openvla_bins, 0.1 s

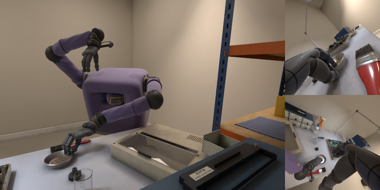R -247 -127 771, -2 98 19, -22 18 -96, 83, tips 17 -11 104, 26 92 107, 7 92 107. L -310 243 674, -26 91 -31, 36 39 85, 6, tips 17 -29 106, 26 -51 107, 7 -51 107. Camera 390, 2 -98 -18

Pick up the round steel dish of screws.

128 128 128 128 128 128 255 128 128 128 128 128 128 128 128 128 128 128 128 128 128 128 0 128 127 128 128 130 128 128 126 128
